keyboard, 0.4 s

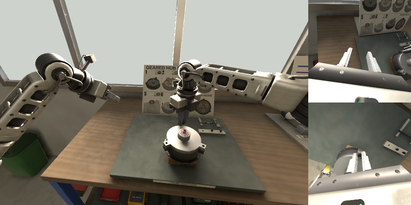R 114 317 387, 0 100 0, 85 0 53, 14. L -169 227 425, 34 71 62, 88 0 -48, 44. Base. Camera 442, 0 51 86, 100 0 0

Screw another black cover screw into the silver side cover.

R> r4 q37
